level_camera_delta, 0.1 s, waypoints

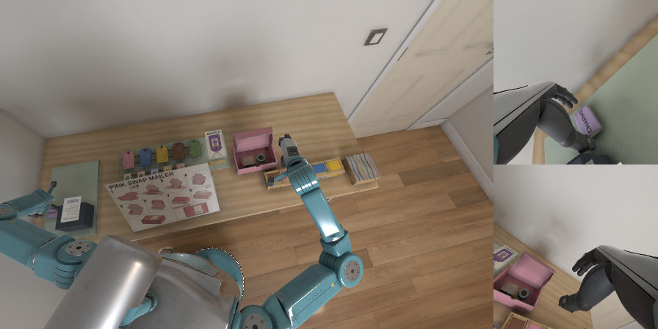R 148 736 377, -1 95 31, -4 -31 95, 55, tips 15 12 124, 21 82 125, 4 82 126. L -910 1106 244, 0 100 0, 98 0 19, 76, tips 15 -1 125, 21 -92 126, 4 -92 125. Base. Camera 1151, 2 91 41, 100 -2 0

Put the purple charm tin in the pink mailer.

R500500500501500500501t500500500i500500500m500500500 L502513502500499500501t500501500i500500500m500500500 B500500500
